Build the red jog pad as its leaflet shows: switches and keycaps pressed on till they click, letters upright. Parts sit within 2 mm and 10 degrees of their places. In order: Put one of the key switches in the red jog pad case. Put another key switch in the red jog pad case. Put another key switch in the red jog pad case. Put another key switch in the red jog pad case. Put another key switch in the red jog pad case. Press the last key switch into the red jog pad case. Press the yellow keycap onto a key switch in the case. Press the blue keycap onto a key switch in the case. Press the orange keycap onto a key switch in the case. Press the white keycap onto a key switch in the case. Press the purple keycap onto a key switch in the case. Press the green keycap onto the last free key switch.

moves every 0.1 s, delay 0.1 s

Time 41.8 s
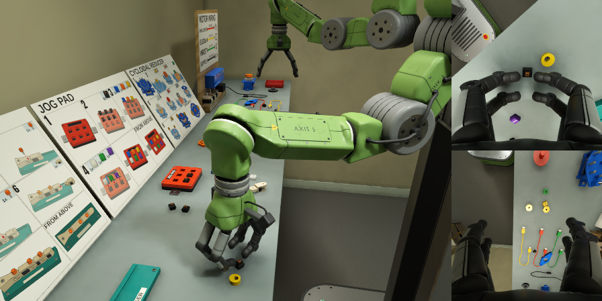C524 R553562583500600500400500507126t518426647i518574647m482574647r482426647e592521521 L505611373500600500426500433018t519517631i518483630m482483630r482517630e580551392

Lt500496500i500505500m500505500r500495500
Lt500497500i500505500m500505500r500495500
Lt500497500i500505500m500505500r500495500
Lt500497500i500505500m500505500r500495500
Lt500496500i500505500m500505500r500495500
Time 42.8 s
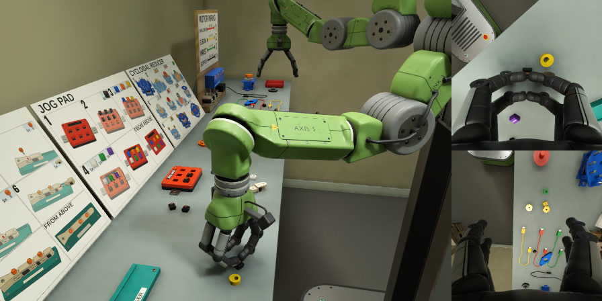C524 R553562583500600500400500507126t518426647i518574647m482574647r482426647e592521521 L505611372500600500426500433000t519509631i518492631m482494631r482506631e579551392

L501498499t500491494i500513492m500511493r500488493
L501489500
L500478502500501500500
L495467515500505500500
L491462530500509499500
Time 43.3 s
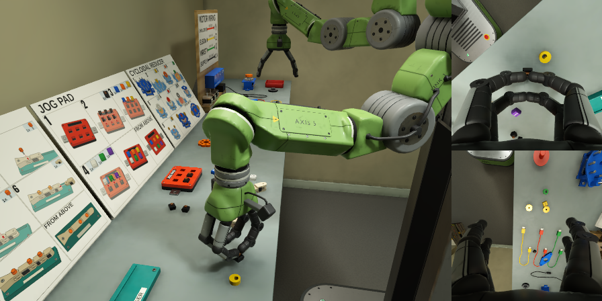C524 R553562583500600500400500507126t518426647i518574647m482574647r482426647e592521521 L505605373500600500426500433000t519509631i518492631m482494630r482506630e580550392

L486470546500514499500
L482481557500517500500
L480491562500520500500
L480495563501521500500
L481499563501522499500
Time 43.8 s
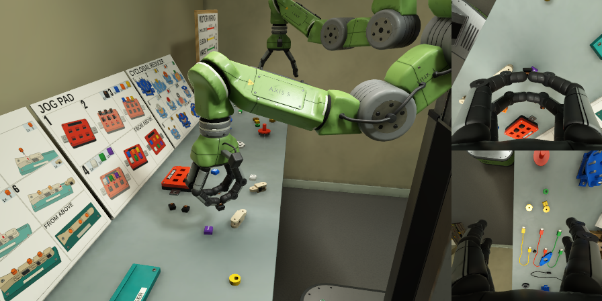C524 R553562583500600500400500507126t518426647i518574647m482574647r482426647e592521521 L496594399500600498410499457000t519509631i518492631m482494630r482506630e573546395

L481499563501523500500
L482499563501523500500
L482499562502523500500
L481499562502521500500
L481499561501519501500
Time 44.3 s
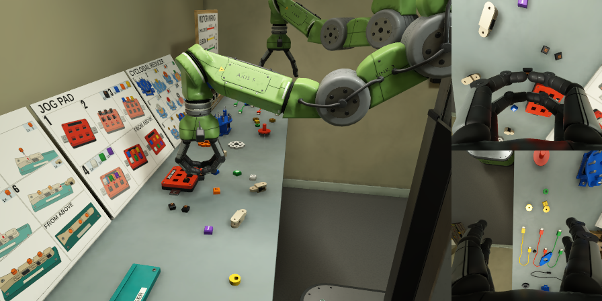C524 R553562584500600500400500507126t518426647i518574647m482574647r482426647e592521521 L486594432501600499400501495000t519509631i518492631m482494630r482506630e559542405

L483499554501515501500
L485499546501512501500
L489499533501508501500
L493499521501505501500
L498499509
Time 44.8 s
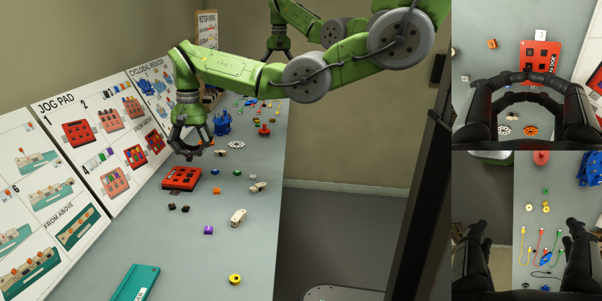C524 R553563584500600500400500507126t518426647i518574647m482574647r482426647e592521521 L478594455501600499401501517000t519509631i518492631m482494630r482506630e546535419

L500499502
L501500499
hold
hold
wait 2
L502501503
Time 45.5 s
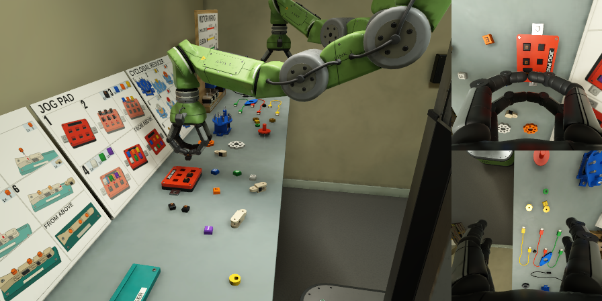C524 R553563584500600500400500507126t518426647i518574647m482574647r482426647e592521521 L477594457500600500402500518000t519509631i518492631m482494630r482506630e545534420

L504504508
L505508511
L505511512
L503513510
L503515507
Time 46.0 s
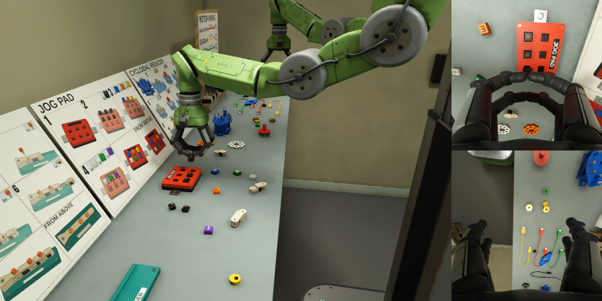C524 R553563584500600500400500507126t518426647i518574647m482574647r482426647e592521521 L479598462500600499402500518000t519509631i518492631m482494630r482506630e545534422

L502514503
L501512500
L501509498
L501505498
L501503499
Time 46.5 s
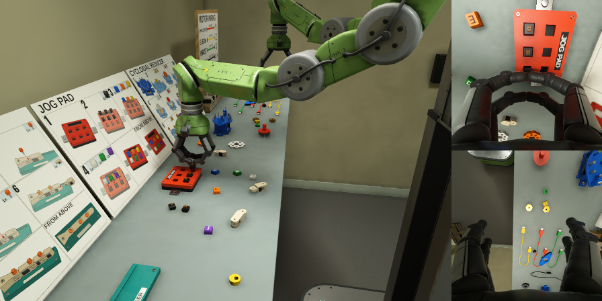C524 R553563584500600500400500507126t518426647i518574647m482574647r482426647e592521521 L479605464500600499402500518000t519509631i518492631m482494630r482506630e545535424

hold
hold
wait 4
L501498498
hold
hold
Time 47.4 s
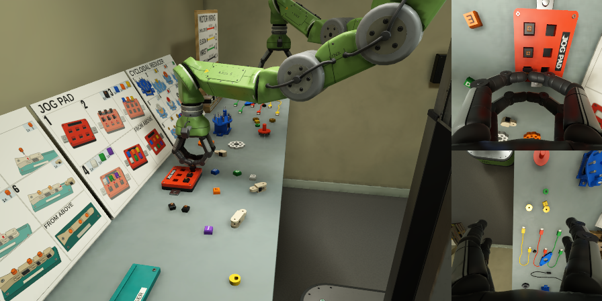C524 R553563584500600500400500507126t518426647i518574647m482574647r482426647e592521521 L479605464500600500402500518000t519509631i518492631m482494630r482506630e545535424

hold
L501501499t500492495i500514491
L501502499
L501503499
L501502498
L501501498
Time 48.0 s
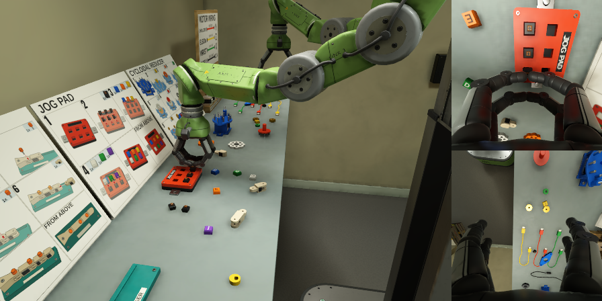C524 R553563584500600500400500507126t518426647i518574647m482574647r482426647e592521521 L479606464500600500402500518000t519509631i518493631m482494630r482506630e545535424

L501501499
hold
hold
hold
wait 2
L501503498
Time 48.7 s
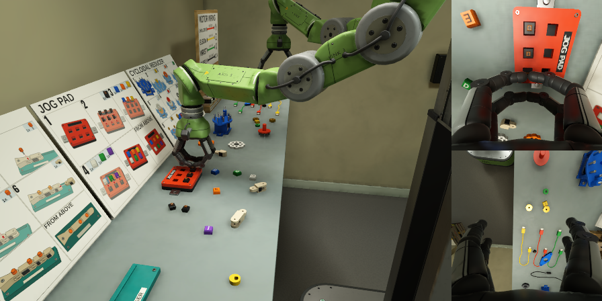C524 R553563584500600500400500507126t518426647i518574647m482574647r482426647e592521521 L479607464500600499402500518000t519509631i518493631m482494630r482506630e545535424

L501506498
L501508498
L502510498
L502511498
L501511498
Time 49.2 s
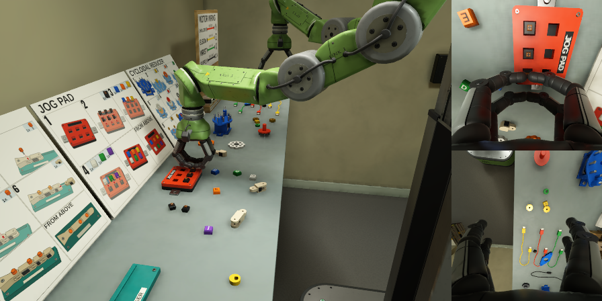C524 R553562584500600500400500507126t518426647i518574647m482574647r482426647e592521521 L479608464499600499402499518001t519509630i518492630m482494630r482506630e544535424

Li500514493
L502510498
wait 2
L502503498
L502498498t500494498i500511496m500509495r500491495
L502497498t500498498i500504498m500503498r500497498
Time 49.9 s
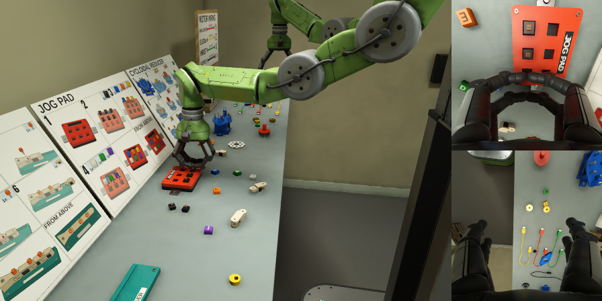C524 R553562583500600500400500507126t518426647i518574647m482574647r482426647e592521521 L479608464499600499402499518001t519508629i518492630m482494630r482506630e544535424

Lt500500499i500499499m500499500r500501500
Lt500501499i500498499
Lt500502499i500497499m500498500r500502500
Lt500503500i500496500m500498500r500502500
Lt500504500i500496500m500496500r500504500
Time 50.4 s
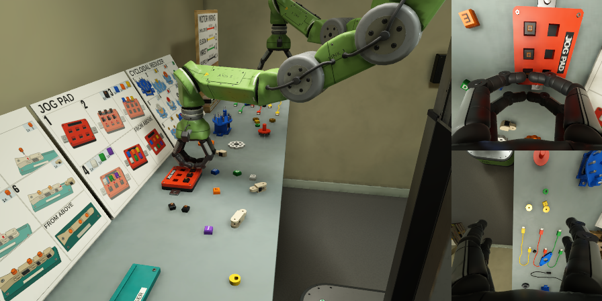C524 R553562584500600500400500507126t518426647i518574647m482574647r482426647e592521521 L479608463500600499402500518003t519510630i518491629m482492630r482507630e545536423

Lm500494500r500506500
Li500498500
Lt500501501i500498501
hold
Lm500499501r500501501
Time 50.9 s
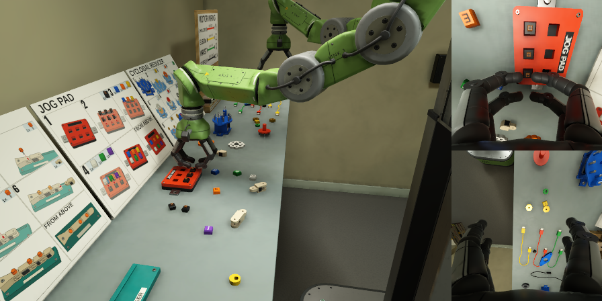C524 R553563584500600500400500507126t518426647i518574647m482574647r482426647e592521521 L479608463500600500402500518012t519514630i518486630m482486630r482514630e545535423

hold
hold
L501488499t499503500i500497500m500497500r500503500
L500477497500497500500
L497472488500484500500
L495476477500470500500t500501500
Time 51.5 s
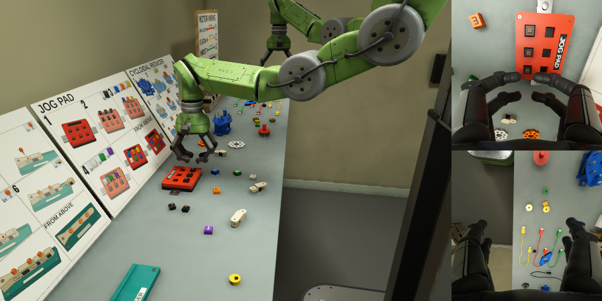C524 R553563584500600500400500507126t518426647i518574647m482574647r482426647e592521521 L479602463500600500401500514017t518517631i518483630m482483631r482516631e545535423

L493482472500462500500
L493489470500460499500
L493495470500459499500
L494497471500459500500
L495497472500459500500
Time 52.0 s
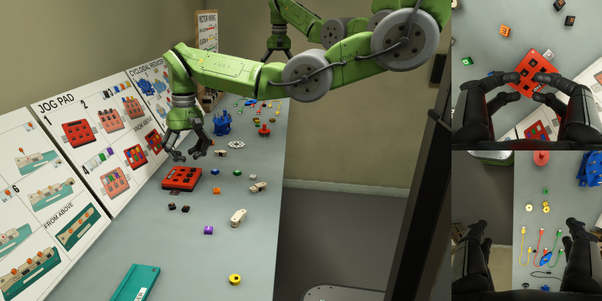C524 R553562583500600500400500507126t518426647i518574647m482574647r482426647e592521521 L475595449500600500414500448019t518517631i518483630m482483631r482517631e546534417

L495497472500459500500
L496498471500459500500
L496498470500459500500
L498499469500459500500
L498499468500459500500
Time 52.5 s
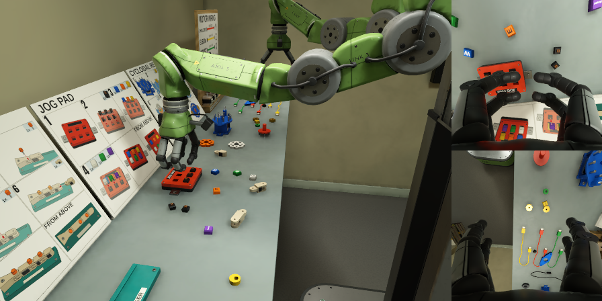C524 R553563584500600500400500507126t518426647i518574647m482574647r482426647e592521521 L473594434500600500471500404019t518517631i518483630m482483631r482517631e546533410

L499500467499459499500
L500500466499460499500
L500499467500464500500
L501499469500469500500
L501499475500477500500
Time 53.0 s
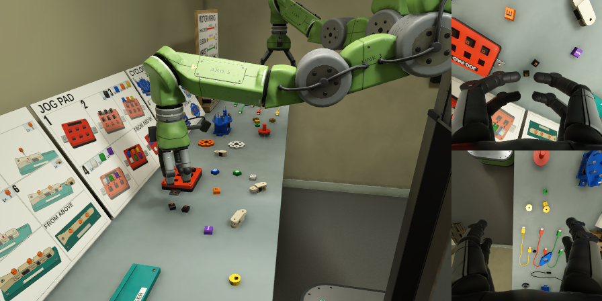C524 R553563584500600500400500507126t518426647i518574647m482574647r482426647e592521521 L472594418500600500539500408019t518517631i518483630m482483631r482517631e548532404

L502500481500485500500
L501499490500492501500
L501500496
L501500499499500500500
hold
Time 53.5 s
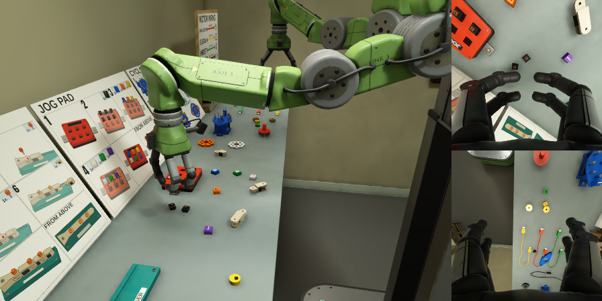C524 R553562583500600500400500507126t518426647i518574647m482574647r482426647e592521521 L473594411500600500557500418019t518517631i518483630m482483631r482517631e549532401

hold
L501501499500494500500
L503503498500486500500
L505505497500475500500
L506506497500467500500
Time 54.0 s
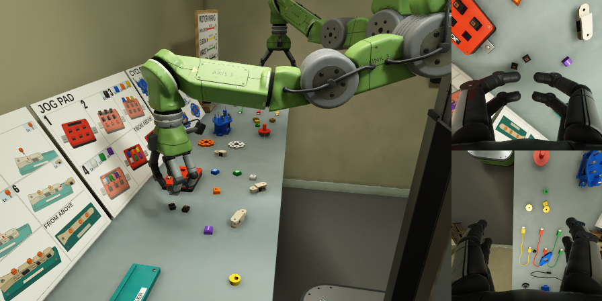C524 R553562583500600500400500507126t518426647i518574647m482574647r482426647e592521521 L473595411500600500567499426019t518517631i518483630m482483631r482517631e549532401

L506506497500462500500
L508507498500461500500
L508506499500460501500
L508506499500460500500
L507505500500461500500
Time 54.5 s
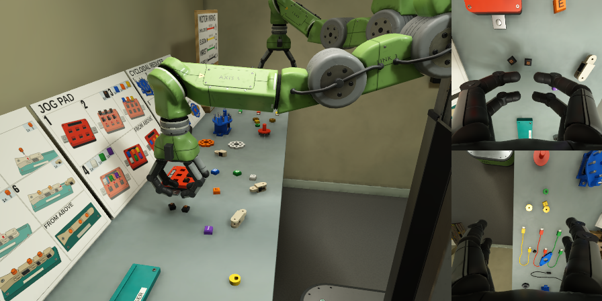C524 R553563583500600500400500507126t518426647i518574647m482574647r482426647e592521521 L476599410500600499599500485019t518517631i518483630m482483631r482517631e552532400

L508505500500461500500
L508505502500460501500
L508505502500460500500
L507505503500460500500
L506506504500461500500e503501501
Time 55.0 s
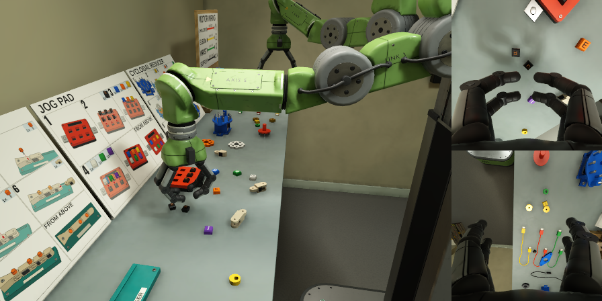C524 R553562583500600500400500507126t518426647i518574647m482574647r482426647e592521521 L480601411501600500585500553019t518517631i518483630m482483631r482517631e555531400

L505506505500460501500e503502502
L506508505500462500500
L505510505500467500500
L504513504500474500500
L502515502500485501500
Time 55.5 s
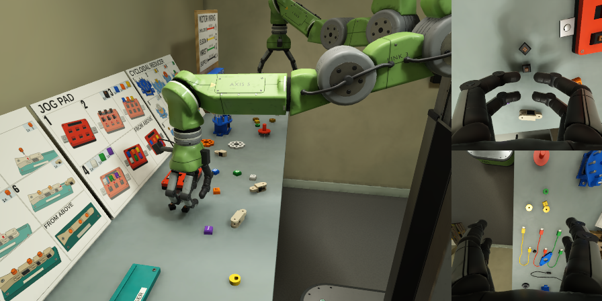C524 R553562584500600500400500507126t518426647i518574647m482574647r482426647e592521521 L482606414501600500535500594019t518517631i518483630m482483631r482517631e557531401

L501516500
L500510499
hold
hold
hold
hold
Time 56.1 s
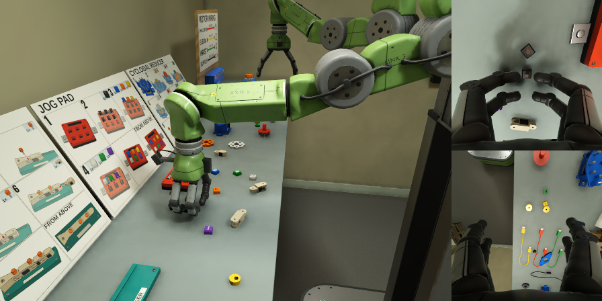C524 R553562583500600500400500507126t518426647i518574647m482574647r482426647e592521521 L482611414500600500527500596019t518517631i518483630m482483631r482517631e556532401

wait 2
L501500499
Lt500497500i500502500m500503500r500497500
Lt500494500i500505500m500505500r500495500
L500500499m500505500r500495500
Lt500496500i500505500m500505500r500495500
Lt500497500i500505500m500505500r500495500
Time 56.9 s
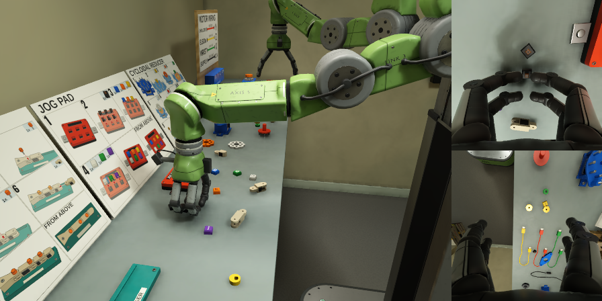C524 R553562584500600500400500507126t518426647i518574647m482574647r482426647e592521521 L482611414500600499527501596009t518512631i518487630m482487631r482513631e556532401

L501499499t500497500i500505500m500505500r500495500
Lt500497500i500505500m500505500r500495500
Lt500496500i500505500m500505500r500495500
Lt500496500i500504500m500504500
Lt500499499i500503498m500503498r500497498
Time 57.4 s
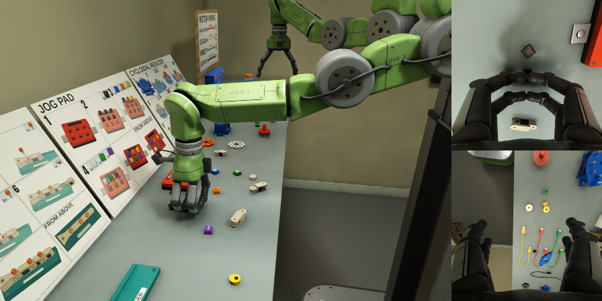C524 R553562584500600500400500507126t518426647i518574647m482574647r482426647e592521521 L482611414500600500527501596000t518508631i518492631m482493631r482507631e556532401

Lt500496496i500508494m500507494r500493494
Lt500494494i500512491m500511491r500489491
Lt500493494m500511492r500488492
L501498499t500491495i500513492m500512493
L501488499
L500477500501502500500
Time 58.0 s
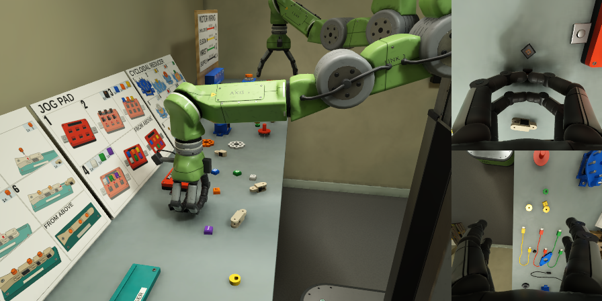C524 R553563584500600500400500507126t518426647i518574647m482574647r482426647e592521521 L482611414500600499527501596000t518509631i518492631m482494630r482506630e557532401

L497469506501515500500
L493468512500530499500
L489474518500539499500
L488483521500541500500
L488491522500542500500
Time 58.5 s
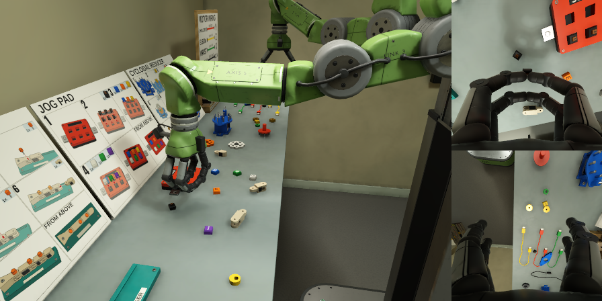C524 R553562583500600500400500507126t518426647i518574647m482574647r482426647e592521521 L479598419500600500559500581000t518508631i518492631m482494630r482506630e554528403

L487493523500542500500
L486494524500542500500
L486495526501541500500
L487497526501537500500
L488498525501532500500
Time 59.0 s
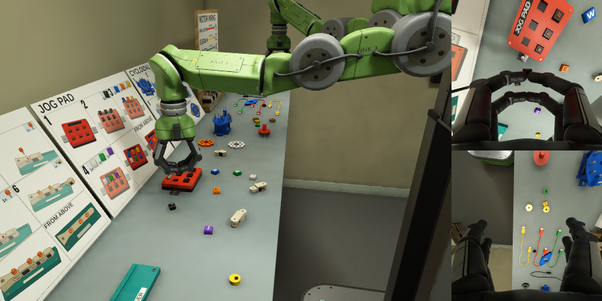C524 R553562584500600500400500507126t518426647i518574647m482574647r482426647e592521521 L472594432501600500598500519000t518508631i518492631m482494630r482506630e545525409

Re499499501 L490498521500523501500e486498513
Re499498501 L493498516500515501500e490499510
L497499509501508500500
hold
hold
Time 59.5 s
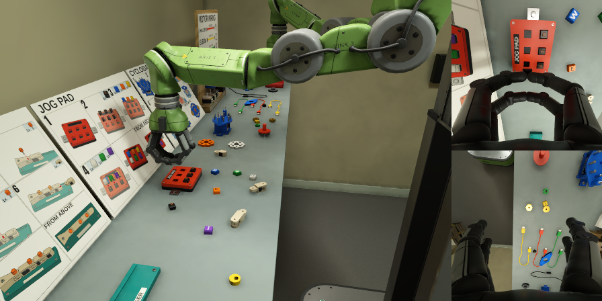C524 R553563584500600500400500507126t518426647i518574647m482574647r482426647e592521521 L467594442501600500598499481000t518508631i518492631m482494630r482506630e539524415

hold
hold
hold
hold
L500505498
L500511497
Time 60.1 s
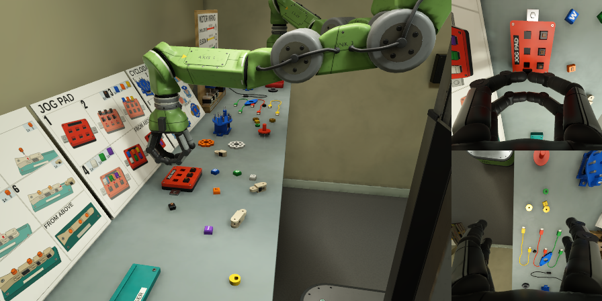C524 R553563584500600500400500507126t518426647i518574647m482574647r482426647e592521521 L467594442501600500598499481000t518508631i518492631m482494630r482506630e539524415

L500516497
L500519497
L500518498
L501515499
L501510499
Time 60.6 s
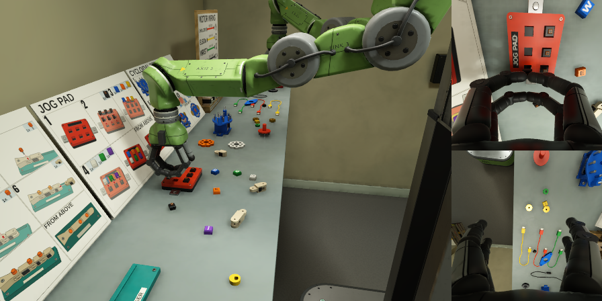C524 R553563584500600500400500507126t518426647i518574647m482574647r482426647e592521521 L466603441501600500598499481000t518508631i518492631m482494630r482506630e537526415

L501506499
hold
hold
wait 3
L501500499
L501501499
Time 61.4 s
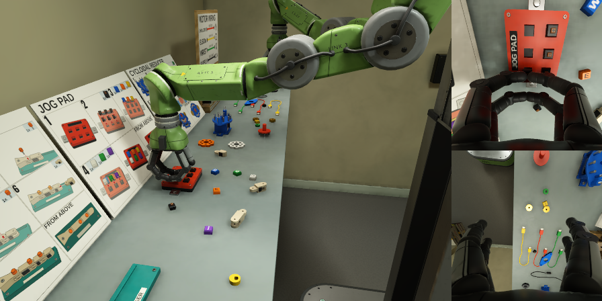C524 R553563584500600500400500507126t518426647i518574647m482574647r482426647e592521521 L466605441501600500598499481000t518508631i518492631m482494630r482506630e537527415

L502502499
L501502498
L501502498
L501501499
hold
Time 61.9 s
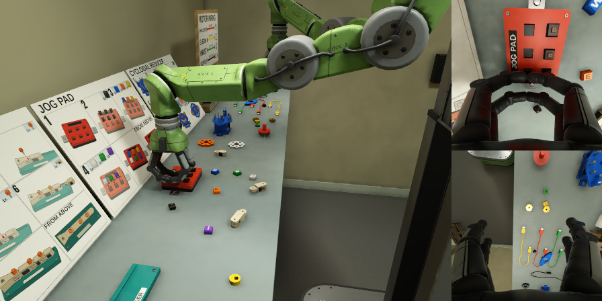C524 R553563584500600500400500507126t518426647i518574647m482574647r482426647e592521521 L466606441501600500598499481000t518508631i518492631m482494630r482506630e537527415

hold
hold
hold
hold
L501503498
L501506498
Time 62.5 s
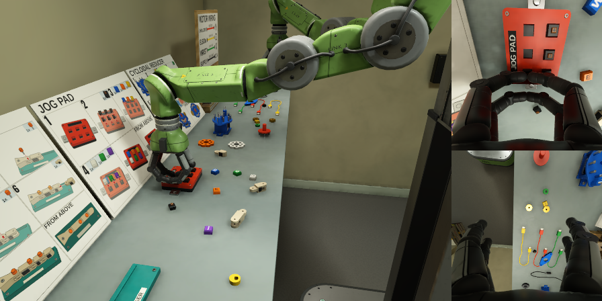C524 R553563584500600500400500507126t518426647i518574647m482574647r482426647e592521521 L467607441501600500598499481000t518508631i518492631m482494630r482506630e537527415

L501508499
L501510499
L501511499
L501511498
L501511498
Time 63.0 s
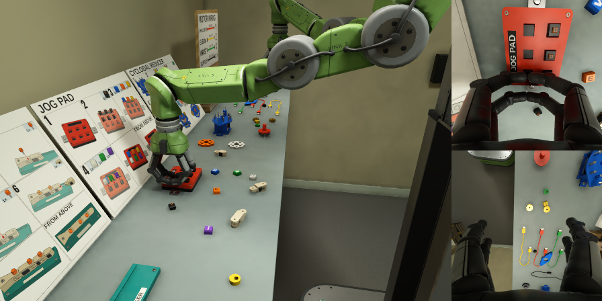C524 R553562583500600500400500507126t518426647i518574647m482574647r482426647e592521521 L466608441500600501598500481001t518509630i518492630m482494630r482506630e536527415

hold
hold
L502504498
L502499498t500493497i500509496m500509495r500491495
L501498498t500498498i500504498m500503498r500497498
Lt500501499i500500499m500499500r500501500
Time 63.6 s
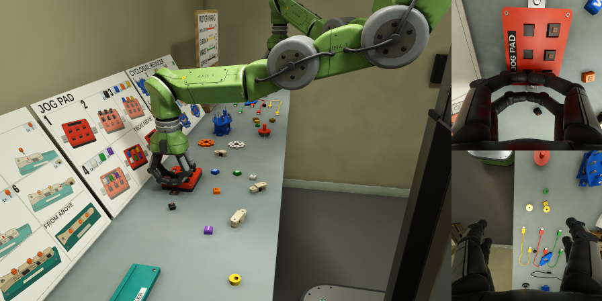C524 R553563584500600500400500507126t518426647i518574647m482574647r482426647e592521521 L467608441501600501598500481001t518509630i518492630m482494630r482506630e537527415

Lt500502499i500499499
Lt500503500i500497500m500498500r500502500
Lt500504500i500495500m500496500r500504500
Lt500504501i500494501m500493500r500507500
Lt500502501
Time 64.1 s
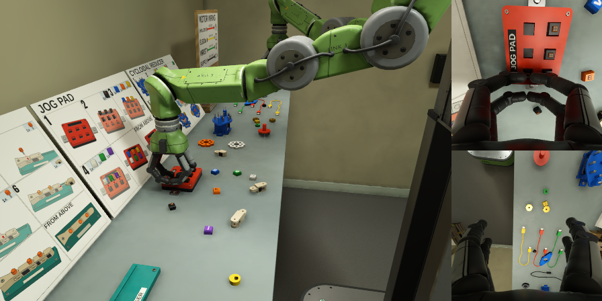C524 R553562584500600500400500507126t518426647i518574647m482574647r482426647e592521521 L466608441501600500598499481006t518513630i518491630m482492630r482508630e537527415

Li500497501
hold
hold
hold
L501491499t500503500i500497500m500497500r500503500
L501482497500501501500
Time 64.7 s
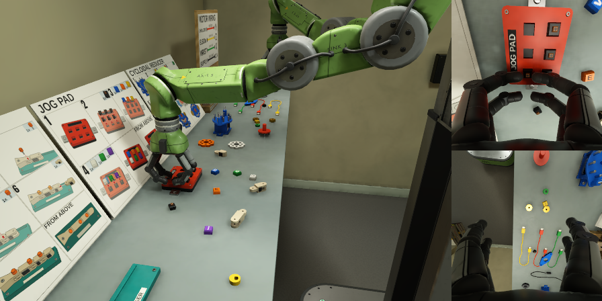C524 R553562584500600500400500507126t518426647i518574647m482574647r482426647e592521521 L466608441501600500598499481013t518515631i518486630m482486630r482514630e537527415

L500472487500507501500i500497500
L499469473500515500500
L497475459500524500500
L497486450500529500500
L498494452500526499500
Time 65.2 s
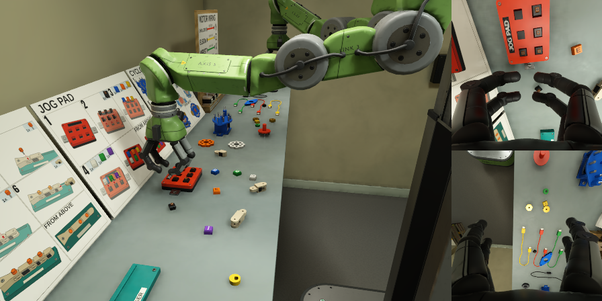C524 R553563584500600500400500507126t518426647i518574647m482574647r482426647e592521521 L466596432499600500593501462019t518517631i518483631m482483630r482517630e540526410

L498496460499520499500
L499498472499513500500
L500499482499507500500
L501499491
hold
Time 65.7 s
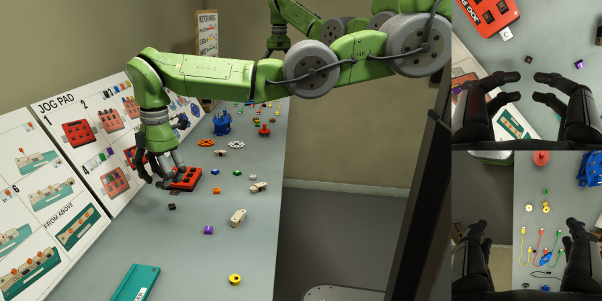C524 R553562583500600500400500507126t518426647i518574647m482574647r482426647e592521521 L465594414500600500576500435019t518517631i518483631m482483630r482517630e541528402

L501500499500500500500
hold
hold
hold
L501505501500505500500
L502512503500511500500
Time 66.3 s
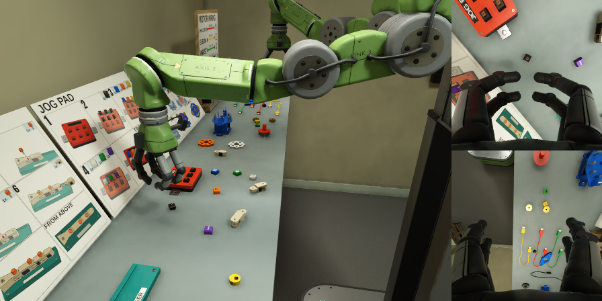C524 R553562583500600500400500507126t518426647i518574647m482574647r482426647e592521521 L465594413500600500575500434019t518517631i518483631m482483630r482517630e541528402

L502519505500520500500
L502523507500526500500
L501526506500524501500
L502527505500518501500
L501522502500510501500
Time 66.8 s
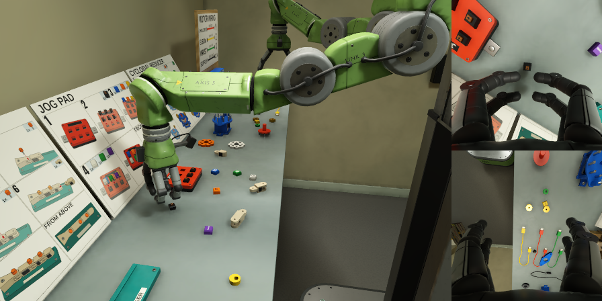C524 R553563584500600500400500507126t518426647i518574647m482574647r482426647e592521521 L465606416500600500547499412019t518517631i518483631m482483630r482517630e540531403

L501516500
L501508499
hold
hold
hold
